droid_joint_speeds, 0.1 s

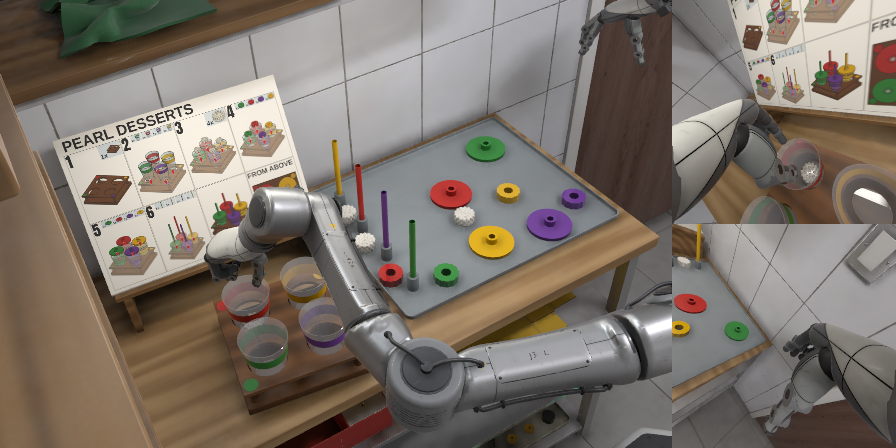R joints 73 68 -41 86 -97 80 -167, 675 -271 247, 0 0 -100, 94 34 0, 104, tips 9 -10 133, 25 112 135, 6 113 135, -11 113 131. L joints 45 83 -31 85 61 -75 54, 662 666 164, 5 -5 -100, -76 -65 0, 23, tips 14 -23 134, 17 -78 135, 7 -47 80, -11 -43 71. Torso joints 579. Base. Camera -221 953 1112, 64 -36 -68, -55 -83 -8

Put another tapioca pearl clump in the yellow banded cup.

[0.00, 0.00, 0.00, 0.00, 0.00, 0.00, 0.00, 0.00, 0.000, 0.000, 0.000, 0.000, 0.000, 0.000, 0.000, 0.000, 0.000, 0.000, 0.000, 0.000, -0.08, 0.05, 0.06, 0.19, 0.12, 0.05, -0.11, 0.71, -0.010, 0.042, 0.000, 0.000, -0.035, 0.001, 0.000, 0.000, 0.000, 0.000, 0.000, 0.000, 0.000, 0.000, 0.000, 0.00]
